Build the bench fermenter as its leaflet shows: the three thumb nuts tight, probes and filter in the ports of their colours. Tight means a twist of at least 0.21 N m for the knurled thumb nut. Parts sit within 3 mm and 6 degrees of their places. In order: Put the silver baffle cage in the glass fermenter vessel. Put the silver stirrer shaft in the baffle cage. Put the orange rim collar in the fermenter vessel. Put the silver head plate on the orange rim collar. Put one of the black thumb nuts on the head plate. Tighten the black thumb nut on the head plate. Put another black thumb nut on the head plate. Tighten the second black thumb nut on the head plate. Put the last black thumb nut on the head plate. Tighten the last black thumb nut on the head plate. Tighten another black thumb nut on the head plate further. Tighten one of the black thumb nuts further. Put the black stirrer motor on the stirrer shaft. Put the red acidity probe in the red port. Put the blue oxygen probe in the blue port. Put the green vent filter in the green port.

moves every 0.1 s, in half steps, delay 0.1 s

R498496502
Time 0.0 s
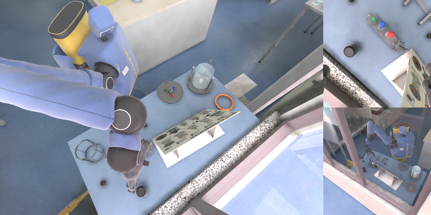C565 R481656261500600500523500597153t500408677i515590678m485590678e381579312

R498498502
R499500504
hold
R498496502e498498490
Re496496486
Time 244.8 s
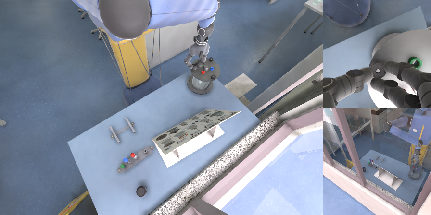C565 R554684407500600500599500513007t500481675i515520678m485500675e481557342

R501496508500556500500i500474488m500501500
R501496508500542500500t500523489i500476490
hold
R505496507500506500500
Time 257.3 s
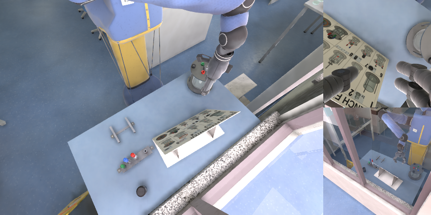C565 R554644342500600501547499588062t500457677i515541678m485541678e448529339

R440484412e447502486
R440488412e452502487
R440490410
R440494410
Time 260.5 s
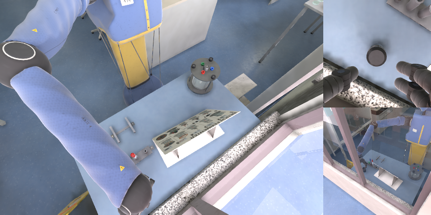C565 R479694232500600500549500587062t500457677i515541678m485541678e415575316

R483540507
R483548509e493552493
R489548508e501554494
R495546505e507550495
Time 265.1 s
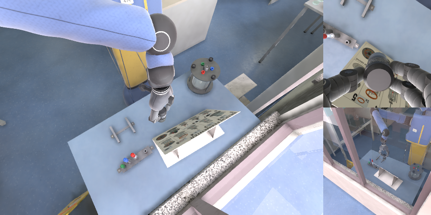C565 R502649316500600498550502587037t500470676i515530678m485530678e398535329

R551474597e550484507
R555474597e554486506
R557476596e560486507
R561480596e564488510
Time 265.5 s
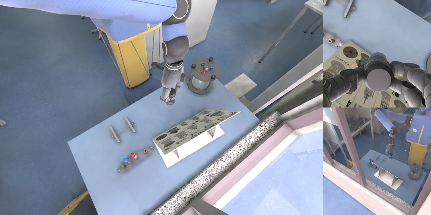C565 R514644336500600498550502587037t500470676i515530678m485530678e408530331

R563482596504498499500e569488512
R565484593e573490513
R565484591502500500500e575492515
R566490591e579496516
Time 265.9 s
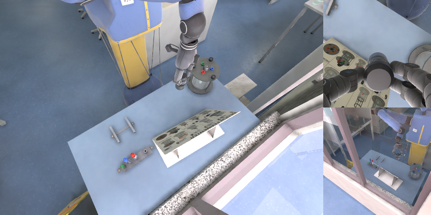C565 R527642356500600499549501587037t500470676i515530678m485530678e424526335

R568492589e582498520
R570494586e584500522
R572498584e587502525
R575500584e587506527
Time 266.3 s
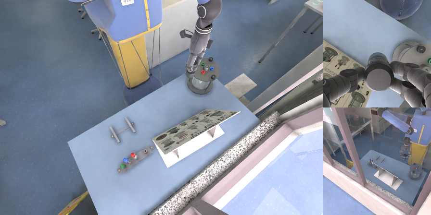C565 R542641374499600499549501587037t500470676i515530678m485530678e442525340

R575506582e589510529
R577510579e590514531
R577518577e590518533
R574528574e590526535
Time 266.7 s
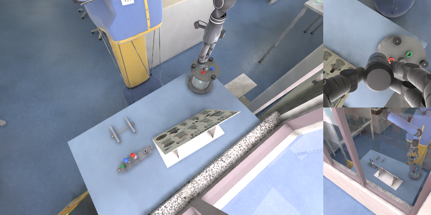C565 R559644391499600499549501587037t500470676i515530678m485530678e463526347

R569536566e584532532
R556548552e570538524
R538552537e552540512
R519546519e533536501
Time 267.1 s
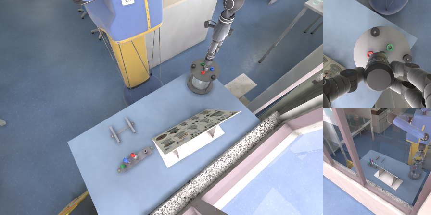C565 R574655404499600499549501587037t500470676i515530678m485530678e484534355

R505532507e515526494
R498514502e503514493
Re499508496
hold
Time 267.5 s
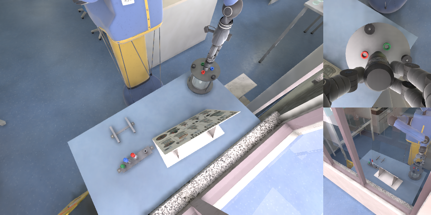C565 R574660404500600499549501587037t500470676i515530678m485530678e486537355

hold
hold
hold
R500498502
hold
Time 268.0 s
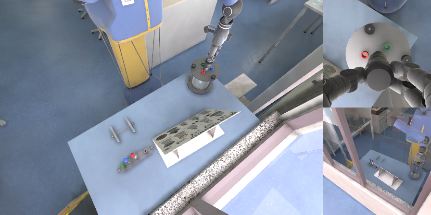C565 R574660404500600499549501587037t500470676i515530678m485530678e486537355

hold
R503496504
hold
R501496504
R499500504
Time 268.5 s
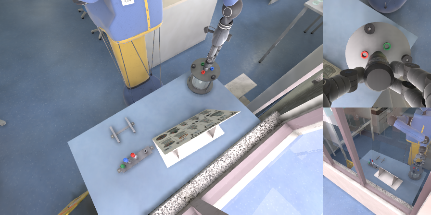C565 R575660404500600500549501587037t500470676i515530678m485530678e486537355

R495510507502500498500
R495516507
R497514505
R499514504
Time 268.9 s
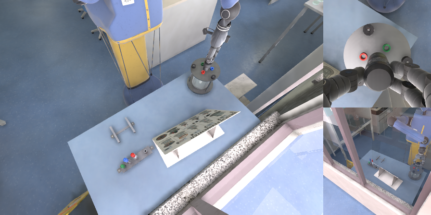C565 R574663405501600500549499587037t500470676i515530678m485530678e486539353

R501516504
R501518504e508514497
R501516504e506512497
R501510504e504510497
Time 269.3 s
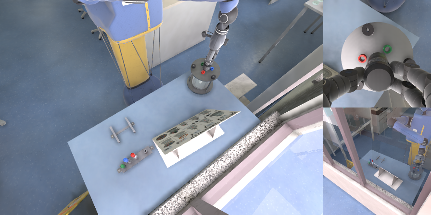C565 R574668405501600500549499587037t500470676i515530678m485530678e487542353

Re502508498
R500496502
hold
hold
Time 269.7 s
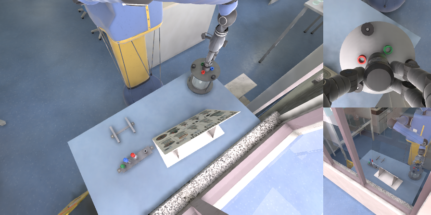C565 R574670405501600500549499587037t500470676i515530678m485530678e487543352

R501498504t500511497i500490497m500491498
R501496504t500501500i500499500m500499500
Rt500499500i500501500m500502500
R501492504t500498500i500503500m500503500
R498478502t500497500i500504500m500504500
R498458502t500493500i500507500m500507500e488476504
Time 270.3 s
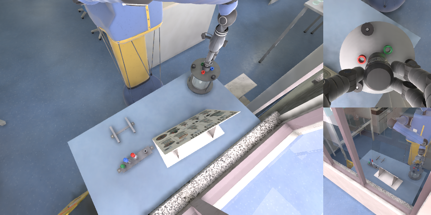C565 R574669405501600500549499587042t500468677i515532679m485532678e487543352

R496436499t500493500e479460505
R490422489500498500500m500504500e468454503
R473422468500492502500m500501500e446454490
R453432446500488502500e428458479
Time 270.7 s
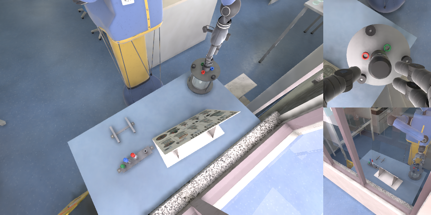C565 R573657404501600500549499587055t500461677i515538679m485538678e482535353

R440446428500486500500e414466469
R433460419500484500500e410476465
R429474418500484502500e412484465
R431480417498484502500e414488469
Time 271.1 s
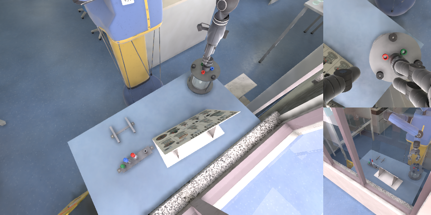C565 R560645389501600501539499592056t500460677i515539679m485539678e464527347

R433486419498484502500e415492471
R431490417498484502500e415496473
R429494418498482502500e413496475
R428496416498482500500e415500476
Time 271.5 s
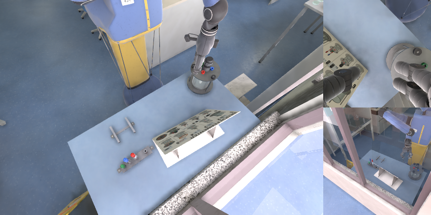C565 R545642371501600501528499596056t500460677i515539679m485539678e445525340

R429500418498484500500e418506478
R429502418498484502500e420506482
R429504418498484502500e423510483
R431504417498484500500e423512485
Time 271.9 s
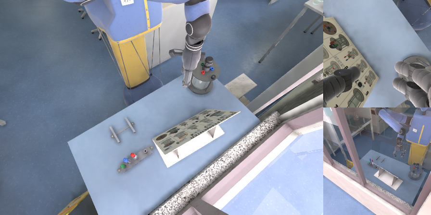C565 R527643350501600501513499599056t500460677i515539679m485539678e421525335

R431508417498484500500e427514487
R428512416498482502500e431514488
R431512417498484502500e434516490
R431514417498484500500e436518492
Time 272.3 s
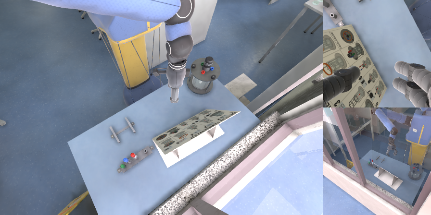C565 R513645333500600501502499600056t500460677i515539679m485539678e409527333

R431516419498484500500e438518493
R431518419498484500500e445520494
R431522419498484500500e448522494
R431524419496484501500
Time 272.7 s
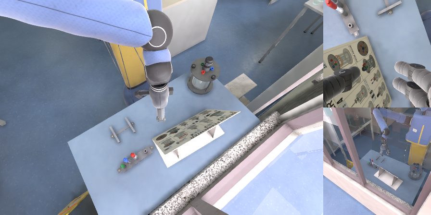C565 R498649315501600501490499599056t500460677i515539679m485539678e395531332

R431526419496484503500
R433530421498484502500
R434534423498484500500e459544486
R434540423498484500500e457556482
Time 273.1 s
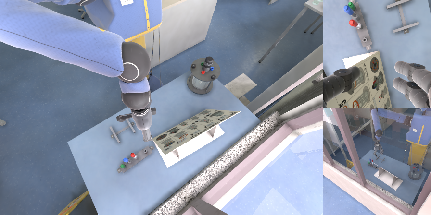C565 R481657295500600501476499597056t500460677i515539679m485539678e382538330

R436546425498486500500
R441552432498486500500
R455554446496488501500e479558483
R466556461496492501500e483564480
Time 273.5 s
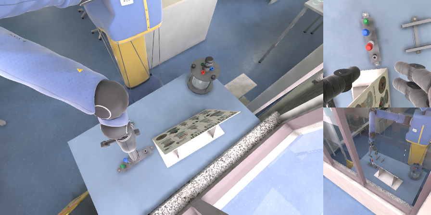C565 R467668279500600501465499594056t500460677i515539679m485539678e376549327

R481548479
R491534491498498500500
R498516500
hold
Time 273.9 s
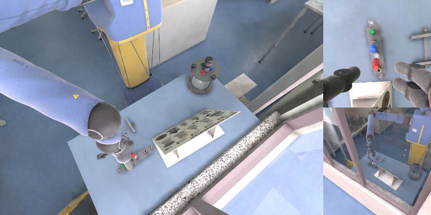C565 R463677274500600501462499593056t500460677i515539679m485539678e375555325

hold
R501498504
hold
R503504504t500509500i500491500m500491500
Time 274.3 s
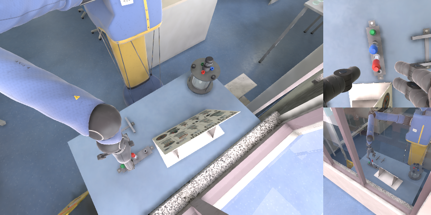C565 R463678274500600500462500593056t500460677i515539679m485539678e374555325

R502516502t500512500i500487500m500488500
R502530502t500512500i500487500m500488500
R500538502t500505499i500495499m500495499e496544488
R500540502t500503500i500496500m500497500e496554486
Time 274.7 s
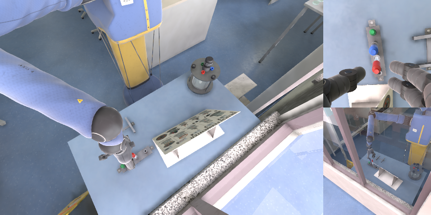C565 R463682274499600500462500593035t500471677i515528679m485528678e375557324

R500542502t500506498i500494498m500495498
R503536504t500513496i500489497m500490497
R501528504t500502499i500497499m500498499
R501516504t500496502i500504501m500502502
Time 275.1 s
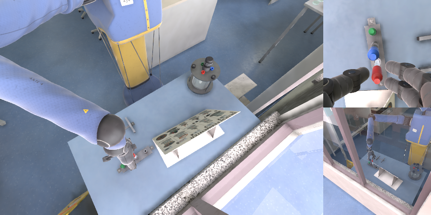C565 R463692273499600500462499593021t500478675i515521677m485522676e375566322

Ri500506502
hold
Rm500501500
R500498502
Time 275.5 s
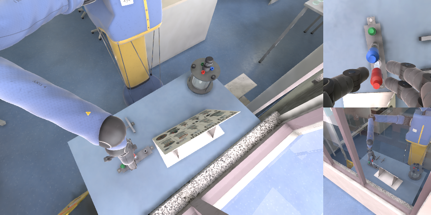C565 R463694274500600500462500593027t500475677i515524678m485524678e375567322

Rt500505500i500495500m500494500
R500500500m500495500
Rt500505500i500495500m500495500
R498498502t500505500i500495500m500494500
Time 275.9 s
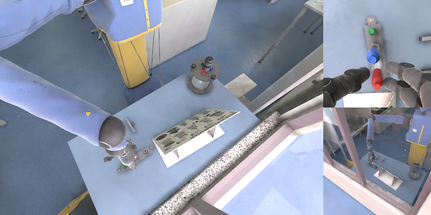C565 R463694273500600500462500593021t500478677i515521678m485521678e375567321

Rt500505500i500495500
Rt500505500i500495500m500498500
Rt500500499i500495500m500500499
Rt500499499i500495500
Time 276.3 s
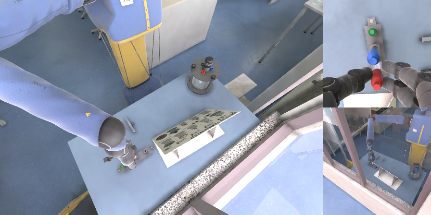C565 R463694273500600500462500593012t500482677i515515678m485518679e375567321

Ri500495500
Ri500495500
Rt500502499i500498499m500498499
Rt500508497i500496497m500494498
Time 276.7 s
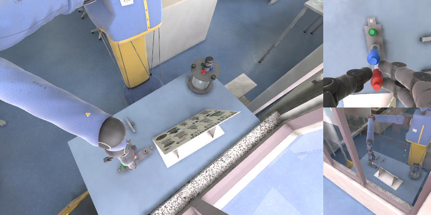C565 R463695273500600500462500593011t500481676i515509678m485518678e375567321

R501486504t500512495i500493496m500491497
R501468504t500513495i500493496m500489496
R500444502t500510496i500495498
R502422502m500488496e495468509
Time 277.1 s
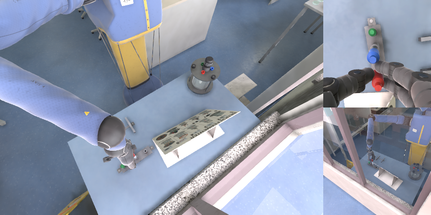C565 R463692273500600500462500593004t500485675i515504675m485518678e375566322

R505408507e498456512
R513404516500498500500
R523406531500494500500
R539412547500490502500
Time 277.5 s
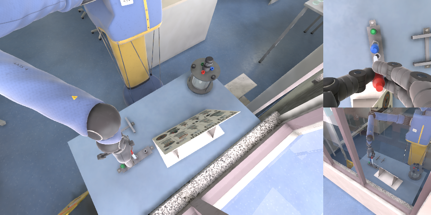C565 R465672275501600500461500592002t500485675i515501674m485518678e372555326

R552422561500488502500
R561432572500488502500e533462505
R562440576500486502500e540454508
R564444577502486500500e547438515
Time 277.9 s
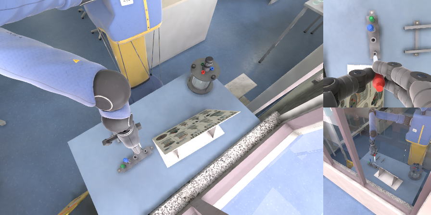C565 R474658286500600499455501589002t500485675i515501674m485519678e377549327

R565450581502484500500e549444515
R565452583502484500500t500508497m500486495e548458511
R567456583502484500500e550470507
R567460581502484500500e552474506
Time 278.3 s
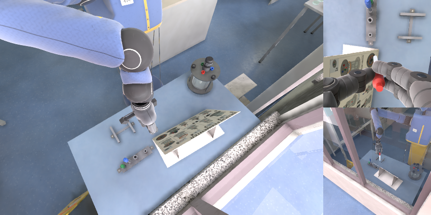C565 R488647302500600499445501583002t500485675i515501674m485518678e386536330

R569462583502484500500e554476506
R569464583500484500500e556476508
R570466586500484500500e562458519
R570470586502484500500e565446529
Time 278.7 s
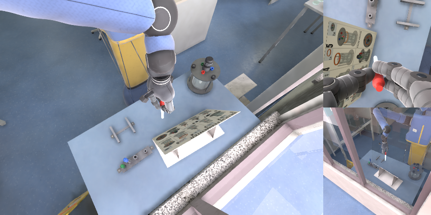C565 R505639321500600499434501575002t500485675i515501674m485518678e402526334

R570470586502484500500e567456526
R570474584502484500500e563476517
R569476583502484500500e565484514
R572478584502484500500e567484516
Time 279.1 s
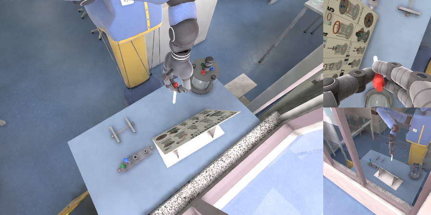C565 R518633337499600499427500568002t500485675i515501674m485518678e413519339

R572480586502484500500e569486518
R572482588500484500500e572488519
R572484588500484498500e572490521
R572488588502484498500e574492523
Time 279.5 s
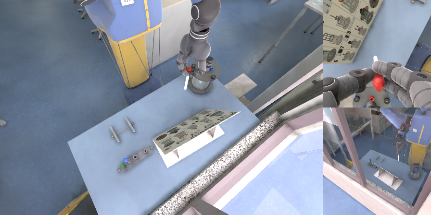C565 R534630355499600499419500559002t500485675i515501674m485518678e429515344

R570492586502484500500e577494525
R570498586502482500500e579498526
R570504588500482500500
R572510586500484498500
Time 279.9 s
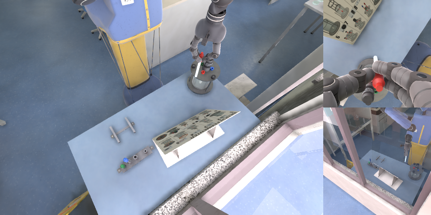C565 R549628373499600500412500548002t500485675i515501674m485518678e447512350

R570522584502484498500
R562536577502486500500e579522524
R550548561500490500500
R530560540500492498500
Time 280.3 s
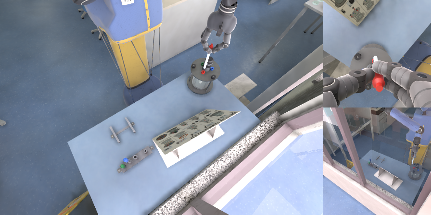C565 R564633390499600500407499537002t500485675i515501674m485518678e465514357

R514558522
R503546508
R498528502
hold
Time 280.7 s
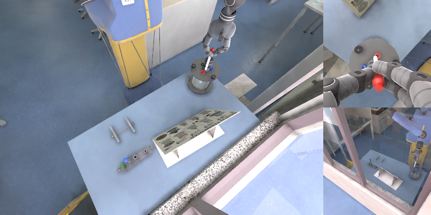C565 R569645395499600500406500534002t500485675i515501674m485518678e474521357

hold
hold
Rm500485494
hold
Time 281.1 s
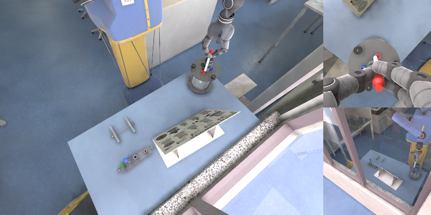C565 R568647395500600500406500534002t500485675i515501674m485518678e474522356

R501502504
R497504507
R497504507
R497502507
